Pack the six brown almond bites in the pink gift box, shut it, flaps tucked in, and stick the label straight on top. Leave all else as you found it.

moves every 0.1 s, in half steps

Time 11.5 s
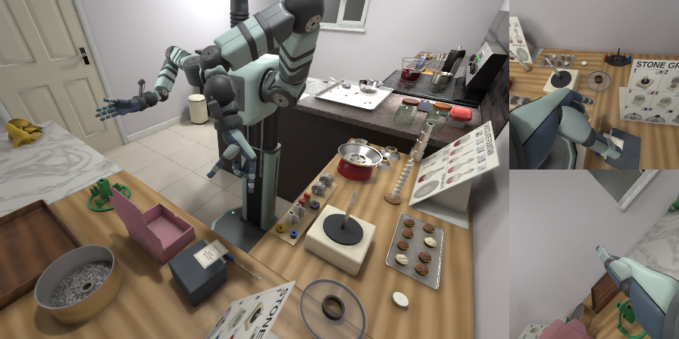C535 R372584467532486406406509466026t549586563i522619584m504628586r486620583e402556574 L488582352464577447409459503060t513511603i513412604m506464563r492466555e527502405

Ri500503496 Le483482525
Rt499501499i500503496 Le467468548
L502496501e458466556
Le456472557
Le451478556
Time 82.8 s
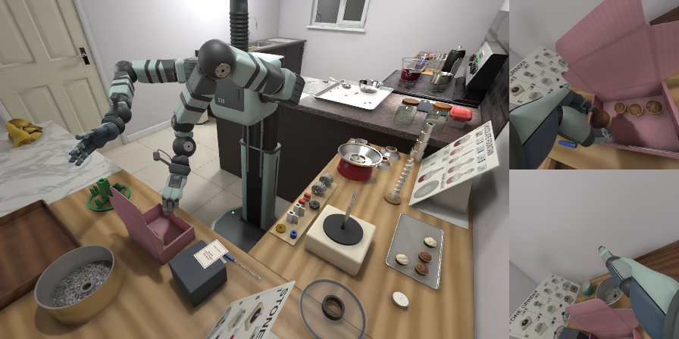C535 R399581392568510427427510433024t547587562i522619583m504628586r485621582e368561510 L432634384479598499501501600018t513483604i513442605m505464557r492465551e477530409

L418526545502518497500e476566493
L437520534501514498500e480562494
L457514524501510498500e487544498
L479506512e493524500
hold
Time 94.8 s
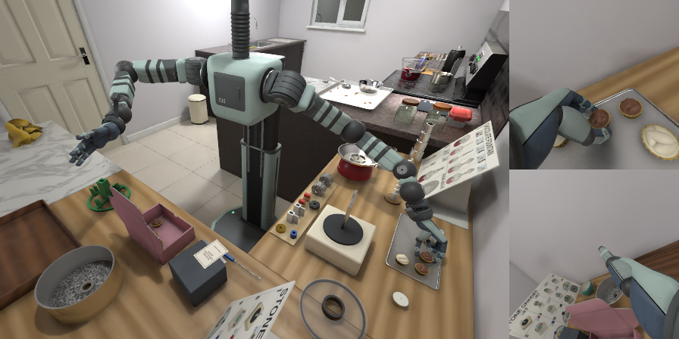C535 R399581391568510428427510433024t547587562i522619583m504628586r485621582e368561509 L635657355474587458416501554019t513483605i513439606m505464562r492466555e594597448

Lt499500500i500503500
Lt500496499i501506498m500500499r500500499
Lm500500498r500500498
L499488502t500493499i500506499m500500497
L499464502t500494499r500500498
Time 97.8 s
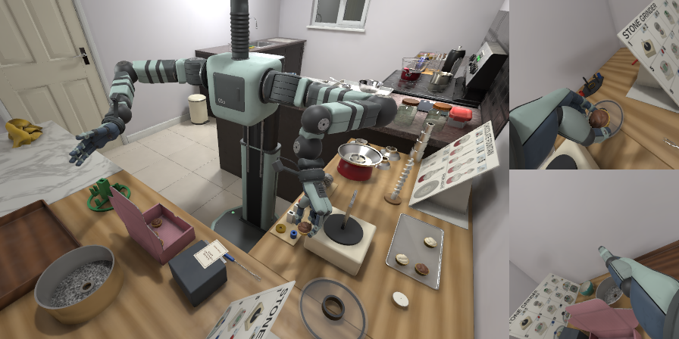C535 R399581391568510428427510433024t547587562i522619583m504628586r485621582e368561510 L532612346471593479447503585017t513482604i512441606m506464557r492466552e587559404

L478500504499502497500e477480477
L476500503
L477502506500502500500
L474504506500504500500e475478480
L449508511501506498500e447438461
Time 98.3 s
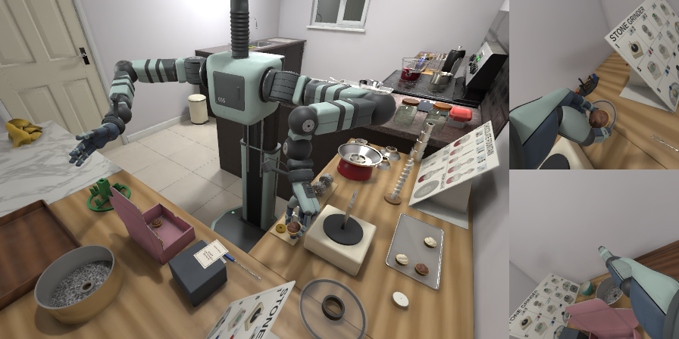C535 R399582391568510428427510433024t547587562i522619583m504628586r485621582e368561509 L524614347472594480450504586017t513482604i512441606m506464557r492466552e581554398

L416510515501510496500e400402440
L399516523502512494500e367398439
L396522527502512497500e351414452
L396522530502512497500e344430469
L400520533502512497500e350458481
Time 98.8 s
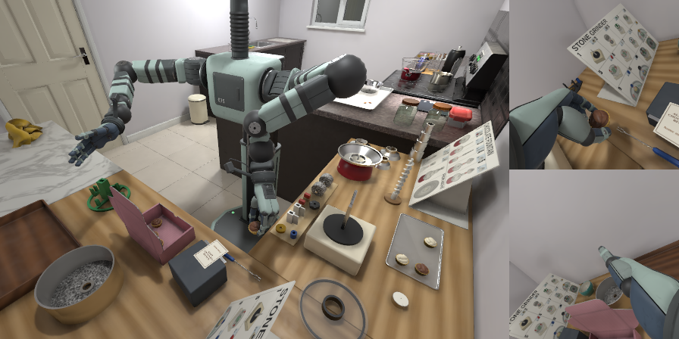C535 R399582391568510427427510433024t547587562i522619583m504628586r485621582e368561510 L502618352474595484457504590017t513482604i512441606m506464557r492466552e547531385

L400522535502512497500e364488489
L400524535502512497500e378508493
L402524536502512497500
L401524538504512498500
L402524539502512497500
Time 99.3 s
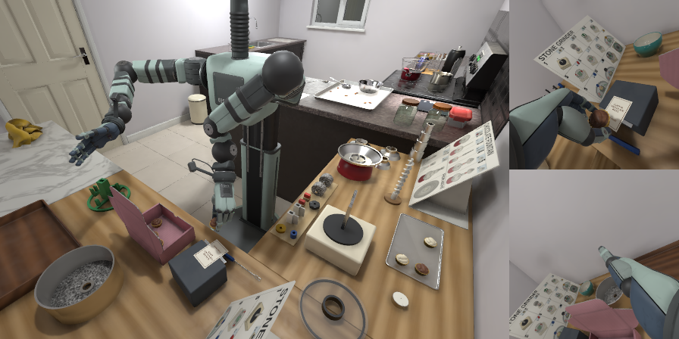C535 R399581391568510427427510433024t547587562i522619583m504628586r485621582e368561510 L472626362476596490469502595017t513482604i512441606m506464557r492466552e514531385

L405524539502512497500
L404524540502512497500
L405524541502512497500e420536527
L407524543502512497500
L409524547502512497500
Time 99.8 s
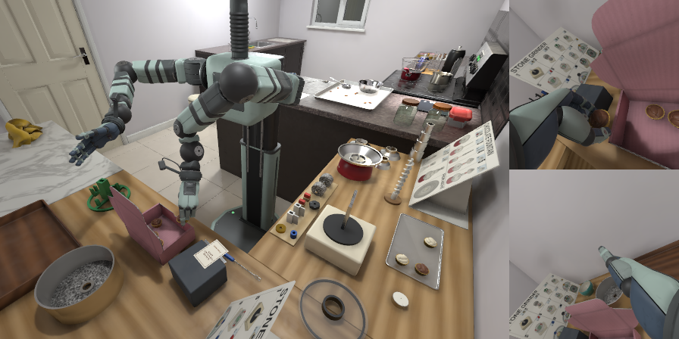C535 R399582392568510427427510433024t547587562i522619583m504628586r485621582e368561510 L446633373479598494479501598017t513482604i512441606m506464557r492466552e490539393

L414522550503512499500
L423520551503510499500
L440516544501508498500
L458510532501506498500
L480504515
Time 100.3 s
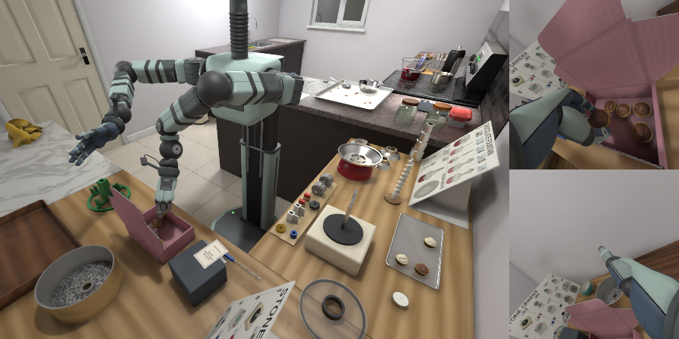C535 R399581392568510427427510433024t547587562i522619583m504628586r485621582e368561510 L426638385481598498488500599017t513482604i512441606m506464557r492466552e475545403

L497502505500502500500
hold
hold
hold
hold
hold
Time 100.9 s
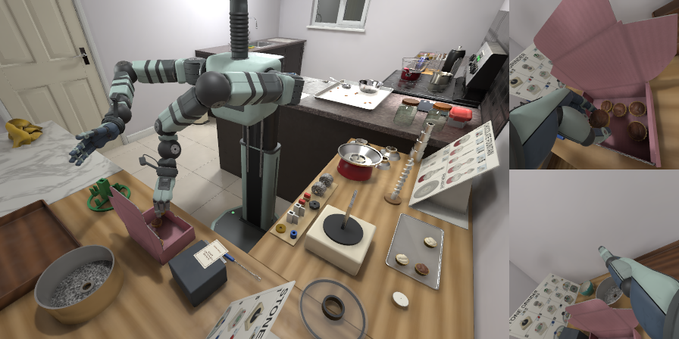C535 R399581392568510428427510433024t547587562i522619583m504628586r485621582e368561510 L425639386481598498489500599017t513482604i512441606m506464557r492466552e475546404

L506498499
hold
hold
hold
L499520497
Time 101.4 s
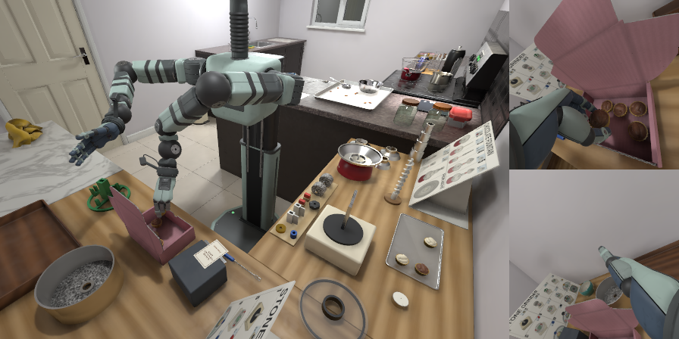C535 R399581392568510427427510433024t547587562i522619583m504628586r485621582e368561510 L426639386481598498489500599017t513482604i512441606m506464557r492466552e475546404

L498540496
L496550495
L497550493
L499546497
L503538499
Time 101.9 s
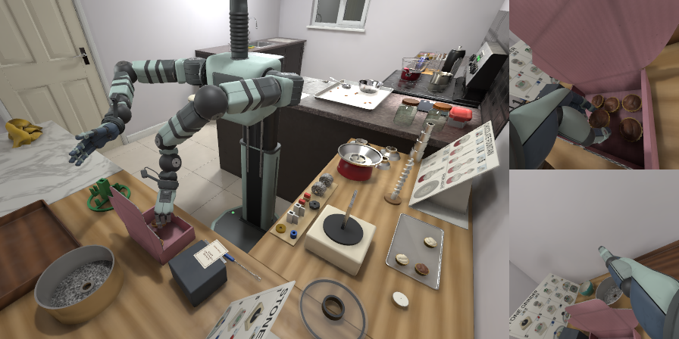C535 R399582392568510427427510433024t547587562i522619583m504628586r485621582e368561510 L424651384481598498489500599017t513482604i512441606m506464557r492466552e472556405

L503532499
L503526499
L503516502
hold
hold
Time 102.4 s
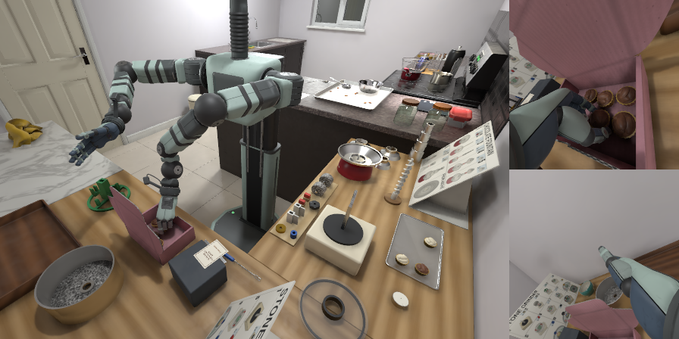C535 R399581392568510427427510433024t547587562i522619583m504628586r485621582e368561510 L424657384481598498489500599017t513482604i512441606m506464557r492466552e472560406

L503498499
Lt499496500i501505499r500499499
Lt500499500i500502500r500500499
Lt500501500i500499500r500501500
Lr500501501
Li500499500r500500501
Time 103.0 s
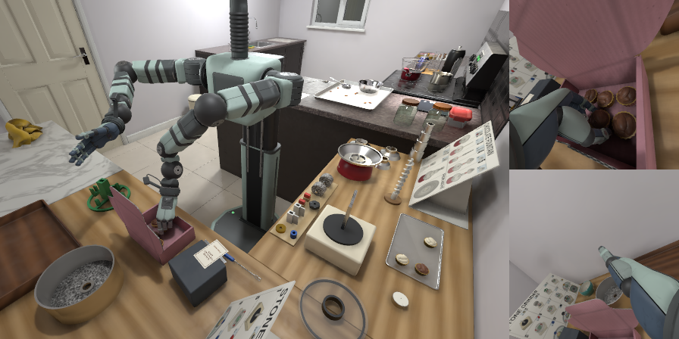C535 R399581392568510427427510433024t547587562i522619583m504628586r485621582e368561510 L424657384481598498489500599020t512484605i512439606m506464557r492467552e472560406

Lt500501500i500499500
Lt500503500i500497500
Lt500505500i500493500m500500502r500500501
Li500495500m500500503r500500502
Lt500502500m500500504r500500503
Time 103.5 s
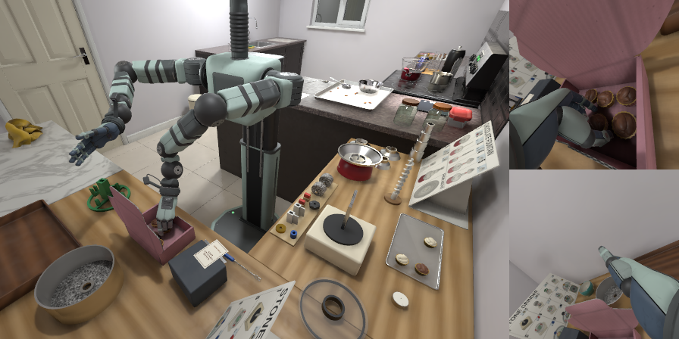C535 R399581392568510427427510433024t547587562i522619583m504628586r485621582e368561510 L424657384481598498489500599027t512488604i512434606m506464560r492466553e472560406

hold
Lt500499500
L502494501m500500501
L503474502
L505450503
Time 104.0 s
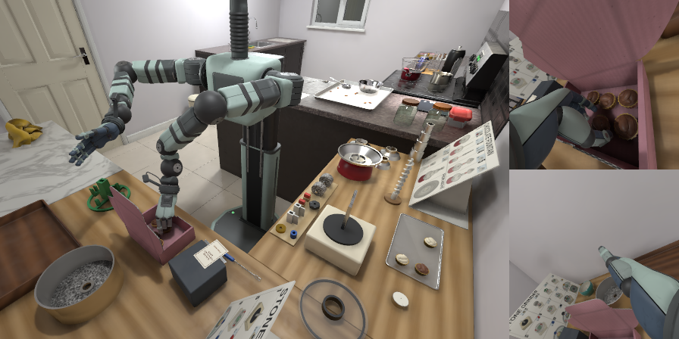C535 R399582392568510427427510433024t547587562i522619583m504628586r485621582e368561510 L424654384481598498489500599026t512487604i512433606m506464562r492466555e472559406

L509424504e515448486
L520410502500498500500
L551422487499494502500
L581444471498492503500e554436464
L597464458498492506500e558444465
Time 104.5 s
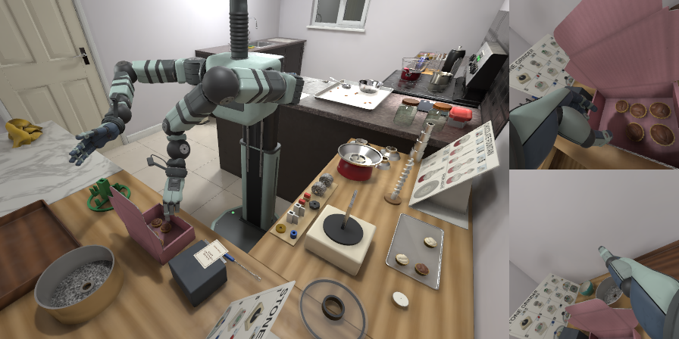C535 R399582392568510428427510433024t547587562i522619583m504628586r485621582e368561510 L437635380479598496485501599026t512487604i512433606m506464562r492466555e481542399

L602474454497492505500e565458462
L604478455498490503500
L603476457498490503500
L601472456498490503500
L601470456498490506500
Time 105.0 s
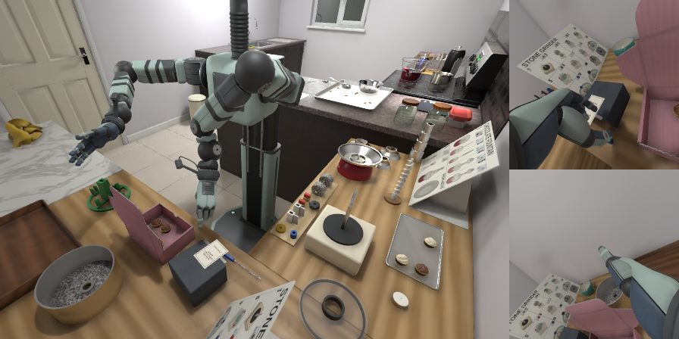C535 R399581392568510428427510433024t547587562i522619583m504628586r485621582e368561510 L464628368476597492476502597026t512487604i512433606m506464562r492466555e502531389

L603466457497490505500
L602464459498492503500
L600462458498492503500e623482491
L599462459497490505500e632490499
L601460460497490505500e635496513
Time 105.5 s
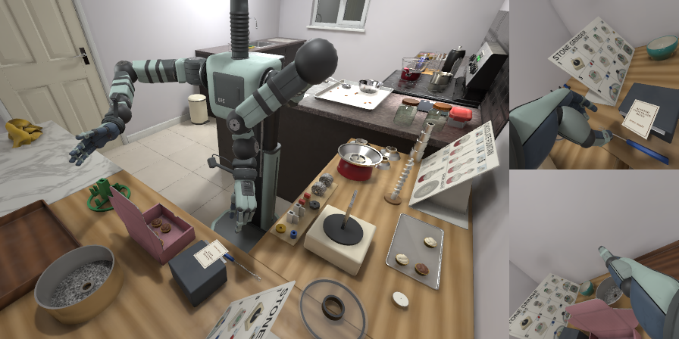C535 R399582391568510428427510433024t547587562i522619583m504628586r485621582e368561510 L491618356472595487467503594026t512487604i512433606m506464562r492466555e534525386

L599460462498490503500e638504525
L601460463498490503500
L603462467498490503500e642544545
L604466470498490503500e639570553
L600472475499490504500e622594556
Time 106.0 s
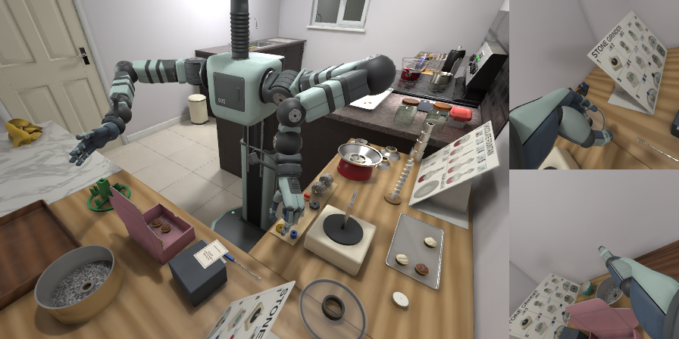C535 R399581391568510428427510433024t547587562i522619583m504628586r485621582e368561510 L518608346469594482459504591026t512487604i512433606m506464562r492466555e573534397

L569482485499492504500
L533492494
L517496500
L512496501
L512494501499498502500
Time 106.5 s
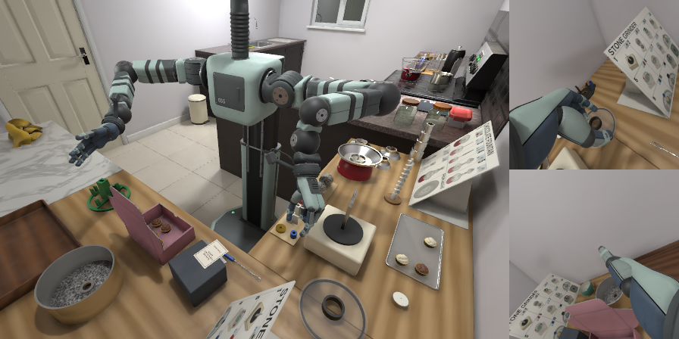C535 R399582391568510428427510433024t547587562i522619583m504628586r485621582e368561510 L525606343469593481457503590026t512487604i512433606m506464562r492466555e586550403

L516494501
L520498502
L516498501e507530505
L514498500500498500500
L517496500e507510507
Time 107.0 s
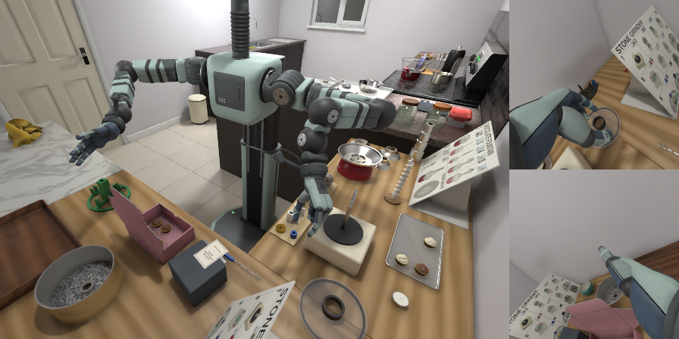C535 R399581391568510427427510433024t547587562i522619583m504628586r485621582e368561510 L529606343468593481455503589026t512487604i512433606m506464562r492466555e588562405

L520494499499498502500e511502512
L519494501499498502500e511494512
L517494500
L527494499499498502500
L563494497498494503500e520538541
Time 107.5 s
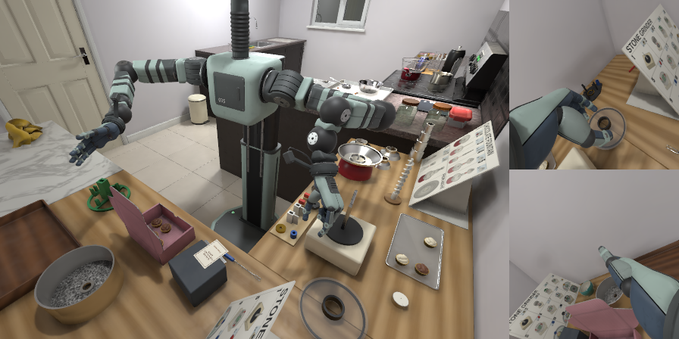C535 R399581391568510428427510433024t547587562i522619583m504628586r485621582e368561510 L535605342467592480454503589026t512487604i512433606m506464562r492466555e591565409

L598496500497490505500e535548568
L614502508497490505500e535542583
L615508514497490505500e532528588
L610514518497490505500e529514591
L607520521498490503500e519514581
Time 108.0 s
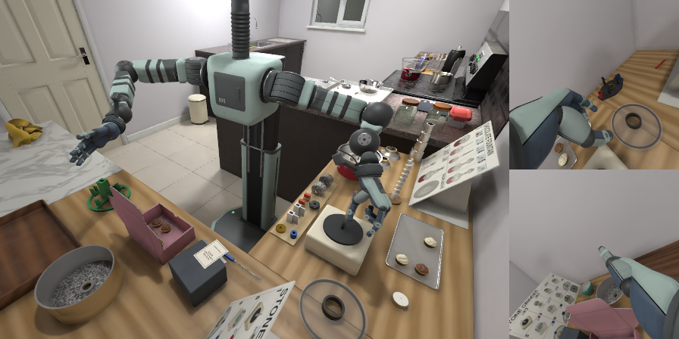C535 R400581391568510428427510433024t547587562i522619583m504628586r485621582e368561510 L567607344465590474445503583026t512487604i512433606m506464562r492466555e600574432

L606524523498490503500e511526576
L604530521497490505500
L604536521497492505500
L603540520497492505500
L601544519497490505500
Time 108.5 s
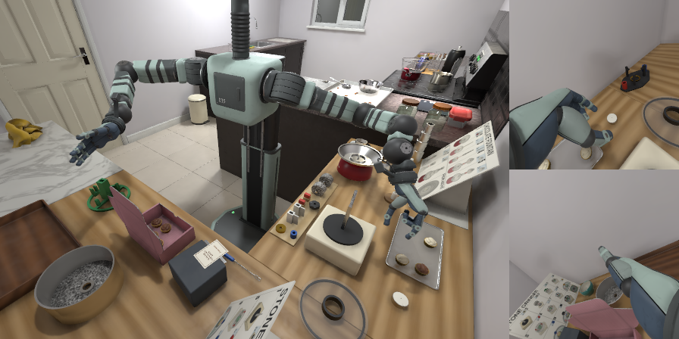C535 R399581391568510428427510433024t547587562i522619583m504628586r485621582e368561509 L593615348464588469439502579026t512487604i512433606m506464562r492466555e601581449

L598548517498490503500
L596552516498490503500
L593554513497490505500
L592560515497490505500
L587564514498490503500e493518483
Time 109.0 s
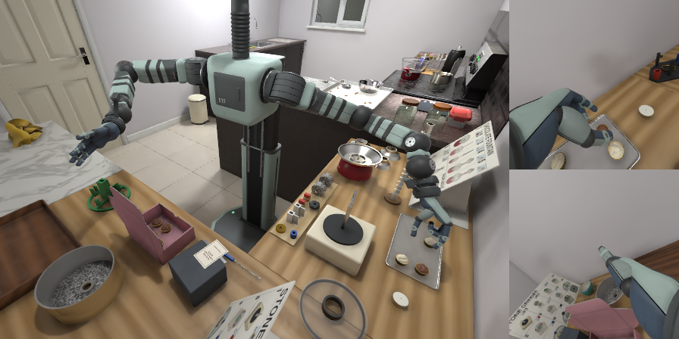C535 R399581391568510428427510433024t547587562i522619583m504628586r485621582e368561509 L619630351463585464432501573026t512487604i512433606m506464562r492466555e600584452

L577570512498490503500
L558570508498490503500
L531558507498492503500
L509540504
L499520504
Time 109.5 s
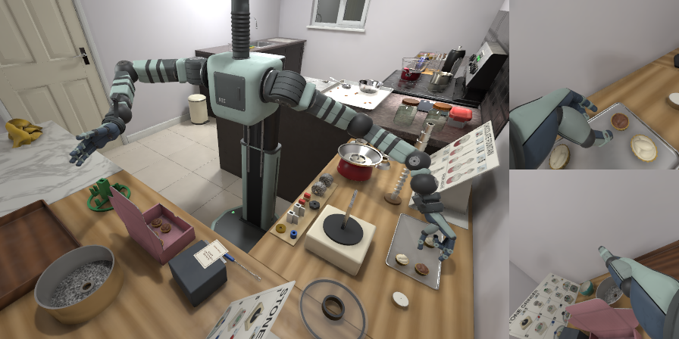C535 R400581391568510428427510433024t547587562i522619583m504628586r485621582e368561509 L632646352462584460427500568026t512487604i512433606m506464562r492466555e598589446

L498504503498498499500
hold
L499498502
hold
hold
L498496503
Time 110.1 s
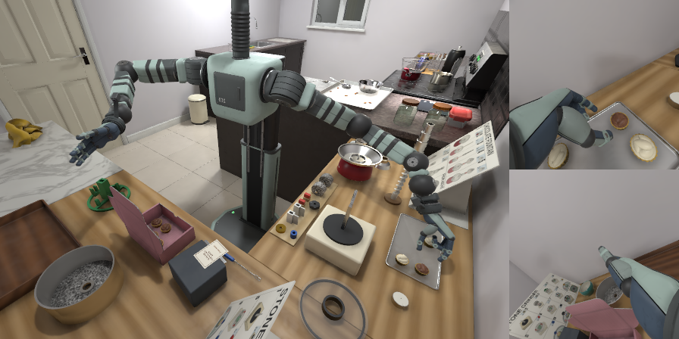C535 R399581391568510427427510433024t547587562i522619583m504628586r485621582e368561509 L632647352463584459426500568026t512487604i512433606m506464562r492466555e597590447

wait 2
L499498502
hold
Li500501499
L493508493t500504500i500497499
L485520480t500505500i500496500
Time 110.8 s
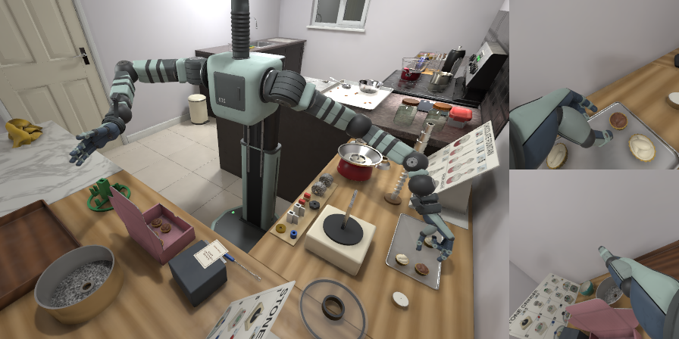C535 R399581391568510427427510433024t547587562i522619583m504628586r485621582e368561509 L631648351463584459426500568027t512488604i512434605m506464562r492466555e597590446

L479528474
L478532475
L484530481
L488526489
L493516495
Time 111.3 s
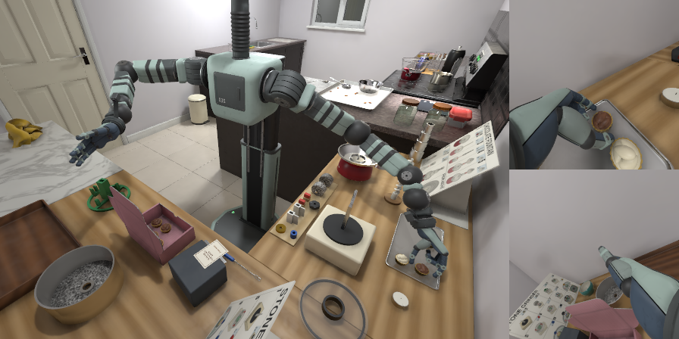C535 R399581391568510428427510433024t547587562i522619583m504628586r485621582e368561509 L626656345463583459426500568033t512492604i512430606m506464562r492466555e594594440

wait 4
L499500504
hold
hold
Li500499499
hold
L501500503t500498500i500500499
Lt500495500i500504500
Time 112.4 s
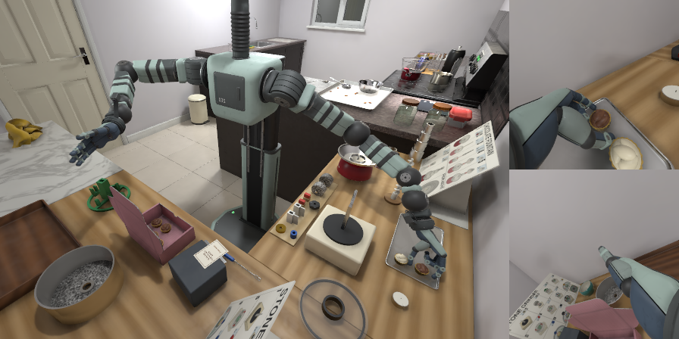C535 R399581391568510428427510433024t547587562i522619583m504628586r485621582e368561509 L626657345463583459426500568033t513492604i512429605m506464562r492466555e594595440

Li500506501
Lt499495500
Lt499496500i500505500
Lt499496500i500505500
Lt500496500i500506500
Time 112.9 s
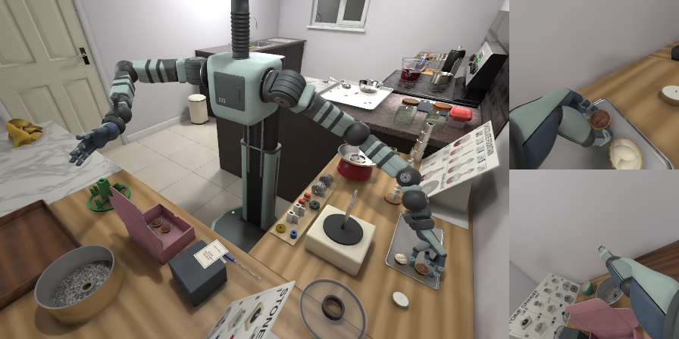C535 R399581391568510428427510433024t547587562i522619583m504628586r485621582e368561509 L626657345463583459426501568023t513486605i513437605m506464562r492466555e594595440

Lt499496500i500505500
Lt499496500i500506500
Lt500496500i500506500
Lt500495500i500504500
Lt500496499i501505499
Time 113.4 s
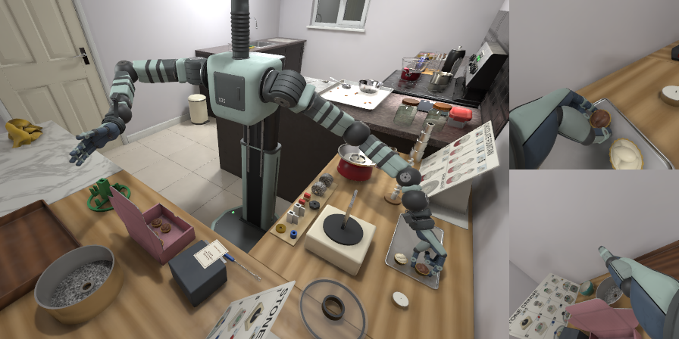C535 R399581391568510428427510433024t547587562i522619583m504628586r485621582e368561509 L626657345463583459426501568018t513483605i513441606m506464562r492466555e594595440

L499498502t500496499m500500498r500500498
L499478502t500494499i501507498
L499452502i500507499m500500497r500500497e510488514
L486426500500502500500i500506499e513482524
L467410499501504498500e515478527
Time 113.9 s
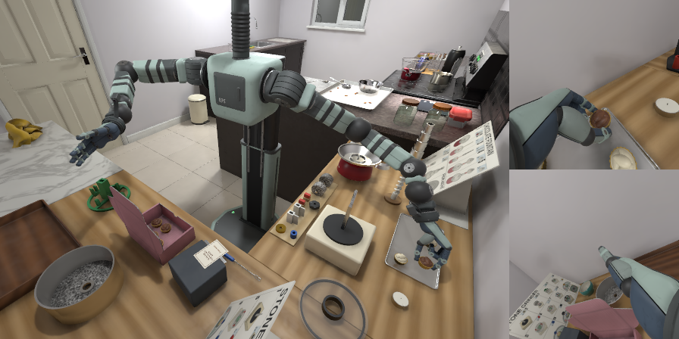C535 R400581391568510428427510433024t547587562i522619583m504628586r485621582e368561509 L624646345463584460427500568018t513483605i513442606m506464559r492466552e596592443

L446408494502506497500m500499498r500499499e513478524
L428416491502508497500e509482516
L419422490501510496500
L416426488501510496500
L413430488502510497500
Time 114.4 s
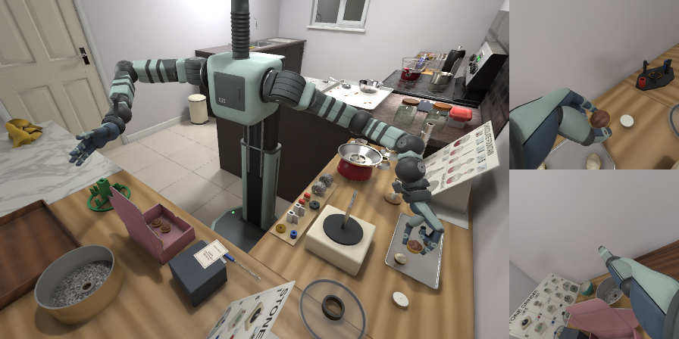C535 R399581391568510428427510433024t547587562i522619583m504628586r485621582e368561509 L606626343464586463432502573018t513483605i513442606m506463557r492465551e599587447

L412432490502510497500
L406438491502510497500
L404446492502510497500
L399454491501510496500e499482456
L395466493501510496500
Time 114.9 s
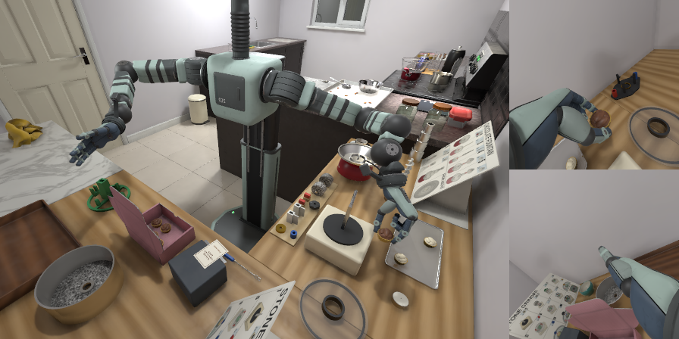C535 R399581391568510427427510433024t547587562i522619583m504628586r485621582e368561509 L577610340464588469439504579018t513483605i513442606m506463557r492465551e600581439

L394480495503510495500
L393492496503510495500
L391506500502510497500
L390518504502510497500
L393520511501510496500
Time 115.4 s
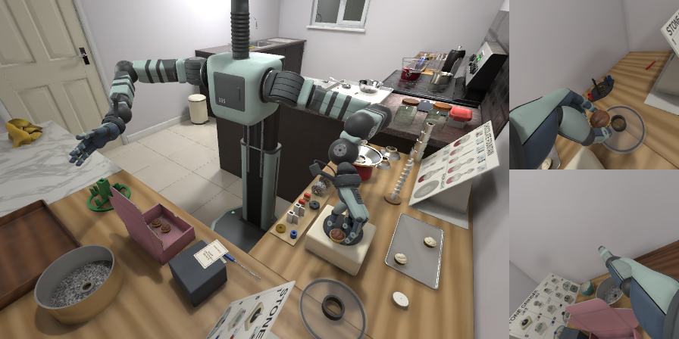C535 R399581391568510427427510433024t547587562i522619583m504628586r485621582e368561509 L548612340466590474447504585018t513483605i513442606m506463557r492465551e597572423

L394520516501510496500
L395520522503508495500
L395518525503508495500
L394516526501510496500
L393516531501510496500
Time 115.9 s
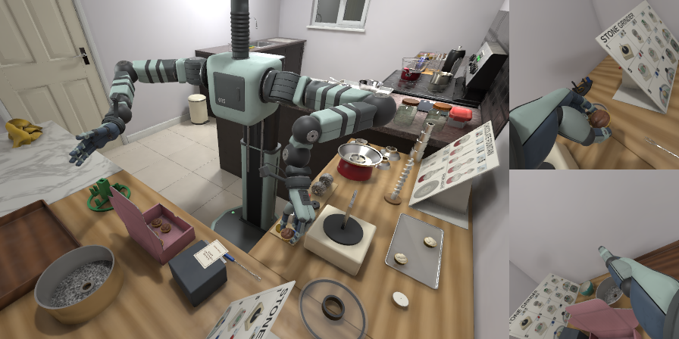C535 R399581391568510427427510433024t547587562i522619583m504628586r485621582e368561509 L519618346468592479455505589018t513483605i513442606m506463557r492465551e584557400

L396516535502508497500
L394516536502508497500e362434421
L393516538502510497500e345426439
L395512539501510496500e333428460
L397512540501508496500e328440481
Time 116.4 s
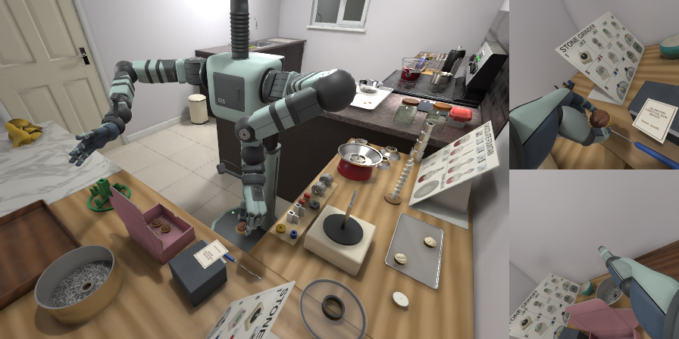C535 R399581391568510427427510433024t547587562i522619583m504628586r485621582e368561510 L491623356470594483463505593018t513483605i513442606m506463557r492465551e546539382

L397514540502508497500e330448503
L398516541502510497500e343468520
L398518541502510497500e360486530
L398520541502510497500e376500535
L398520541502510497500
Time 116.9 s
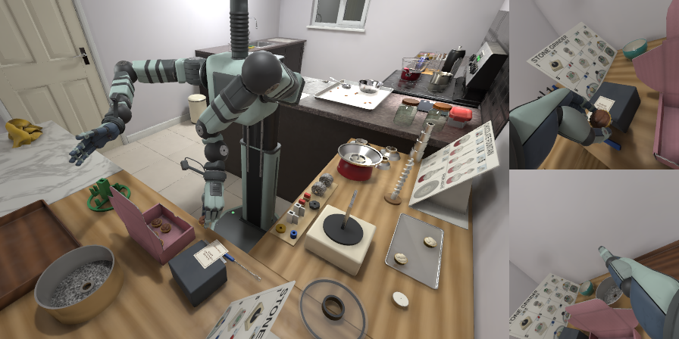C535 R399582392568510427427510433024t547587562i522619583m504628586r485621582e368561510 L466628366473595487470504595018t513483605i513442606m506463557r492465551e505531387

L401524541502510497500
L402528539502510497500
L408530538502510497500
L416532534502508497500
L435526528499506497500
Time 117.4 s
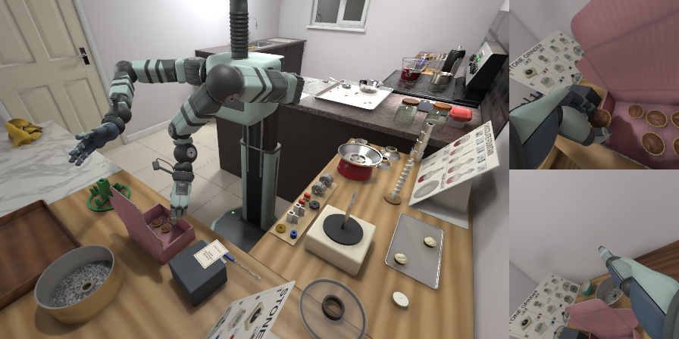C535 R399581392568510427427510433024t547587562i522619583m504628586r485621582e368561510 L440636376476597491479503598018t513483605i513442606m506463557r492465551e483540397

L455518520501506498500
L479510510
hold
hold
L504498501
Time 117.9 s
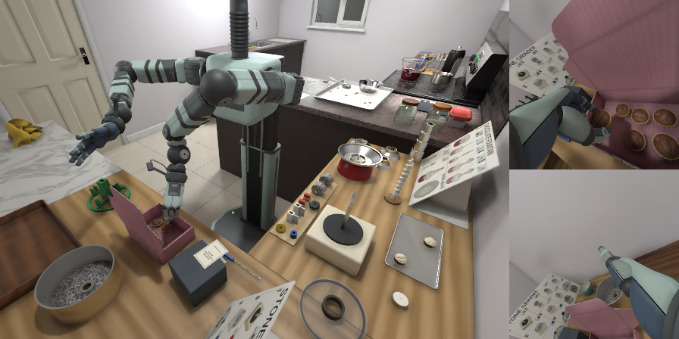C535 R399581392568510427427510433024t547587562i522619583m504628586r485621582e368561510 L434639379476597493481503598018t513483605i513442606m506463557r492465551e479543400

hold
hold
hold
L506498499
hold
hold
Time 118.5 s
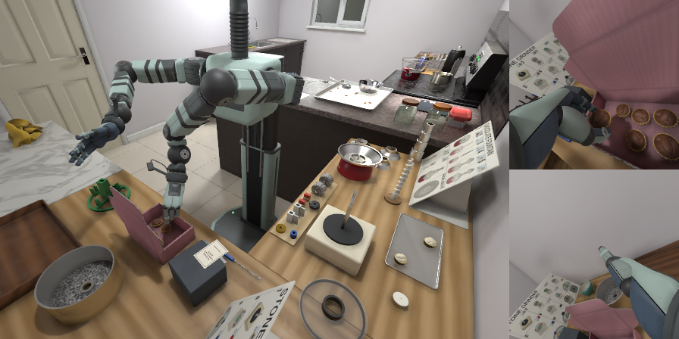C535 R399581392568510427427510433024t547587562i522619583m504628586r485621582e368561510 L434639378476597493481503598018t513483605i513442606m506463557r492465551e479543400

hold
L501518498
L499538494
L499548494498498499500
L499550494
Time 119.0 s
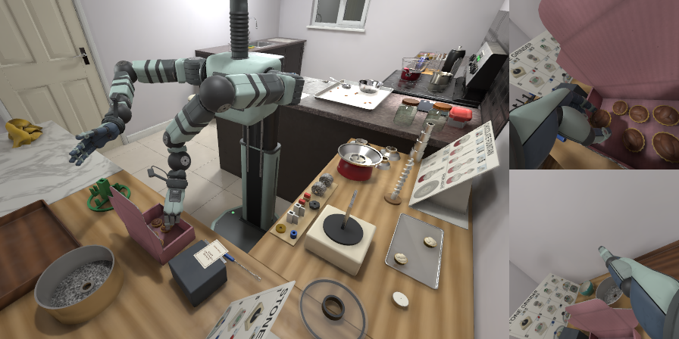C535 R399581392568510427427510433024t547587562i522619583m504628586r485621582e368561510 L433646377477597492481503598018t513483605i513442606m506463557r492465551e477549401

L499546497
L503538499
L504530501
L504526501
L503514499
